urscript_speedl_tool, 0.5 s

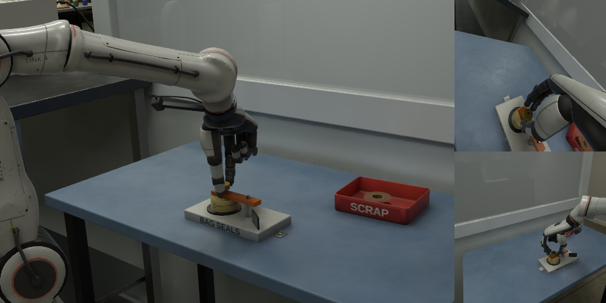R -36 483 1309, 1 100 0, 14 0 99, 34, tips 22 39 177, 34 94 178, 9 94 178, -14 57 94, -31 55 85. Base. Camera 569, -2 30 95, 100 5 0

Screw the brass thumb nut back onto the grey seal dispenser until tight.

speedl(in_tool([0.000, 0.000, 0.002, -0.01, 0.00, -1.05]), a=5)
rq_move(217)
set_thumb([0.000, 0.010, 0.000])
set_index([0.000, -0.011, 0.000])
set_middle([0.000, -0.021, 0.000])
set_ring([0.000, 0.000, 0.000])
set_little([0.000, 0.000, 0.000])
set_base([0.000, 0.000, 0.000])
